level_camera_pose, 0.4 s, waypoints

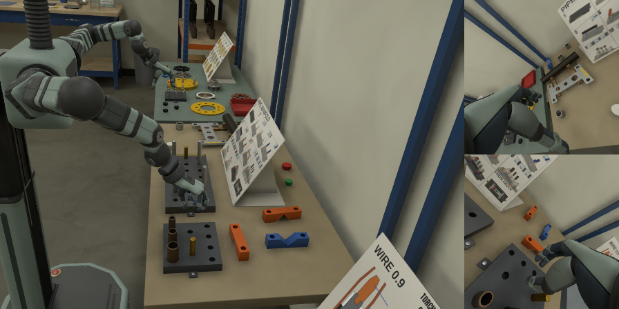R -61 676 949, 0 100 1, 100 0 5, 27, tips 12 20 104, 20 59 105, 5 59 105, -8 34 55. L -256 555 1660, 0 100 0, -83 0 -56, 81, tips 13 10 103, 18 -89 104, 3 -89 105, -11 -90 102. Base. Camera 808, 4 46 89, 100 -8 0
R485669487500600501600500505027t500500500i500500500m500500500r500500500 L436639665500600500417500444081t500500500i500500500m500500500r500500500 B500500500

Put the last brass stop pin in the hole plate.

R487675466500600499599500489027t500501500i500499500
